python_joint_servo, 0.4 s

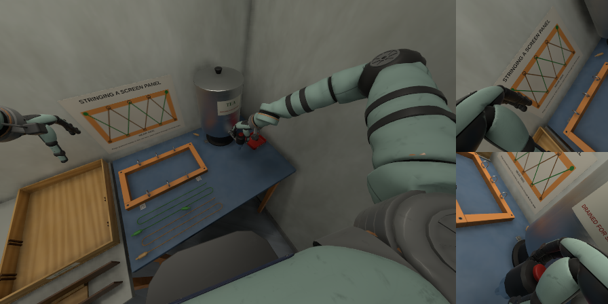R joints 95 61 -122 95 -115 13 -141, 533 -230 156, 0 -1 -100, 84 54 0, 49, tips 13 9 104, 20 70 105, 6 70 105. L joints 58 83 -40 121 95 -90 81, 469 292 356, 0 0 -100, -100 0 0, 81, tips 13 10 103, 18 -89 104, 3 -90 105. Torso joints 322. Head -17 49. Camera 95 -22 665, 58 -20 -79, -30 -95 2
right.servo_j([1.651, 1.071, -2.137, 1.664, -2.014, 0.230, -2.459])
right.gripper.move(0.049)
right.move_thumb(0.013, 0.009, 0.104)
right.move_index(0.020, 0.070, 0.105)
right.move_middle(0.006, 0.070, 0.105)
left.servo_j([1.006, 1.453, -0.691, 2.116, 1.664, -1.573, 1.407])
left.gripper.move(0.081)
left.move_thumb(0.013, 0.010, 0.103)
left.move_index(0.018, -0.089, 0.104)
left.move_middle(0.003, -0.090, 0.105)
torso.move(0.322)
head.move(-0.304, 0.854)

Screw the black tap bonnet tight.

right.servo_j([1.653, 1.069, -2.138, 1.663, -2.010, 0.231, -2.459])
right.gripper.move(0.038)
right.move_thumb(0.013, 0.015, 0.104)
right.move_index(0.020, 0.065, 0.105)
right.move_middle(0.006, 0.065, 0.105)
left.servo_j([1.006, 1.453, -0.691, 2.115, 1.665, -1.572, 1.406])
